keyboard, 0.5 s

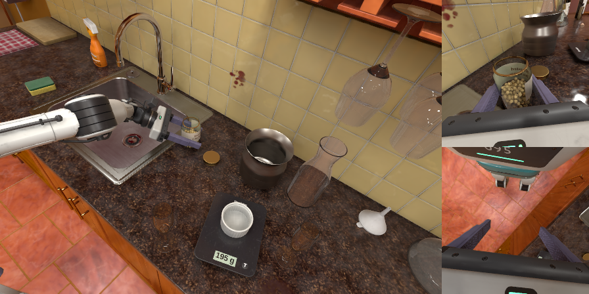R -264 373 29, 0 100 0, 9 0 100, 128. L -9 645 642, 93 37 -1, -1 -1 -100, 72. Camera 677, 9 73 68, 99 -12 0

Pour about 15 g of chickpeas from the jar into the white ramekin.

L> r1 x6
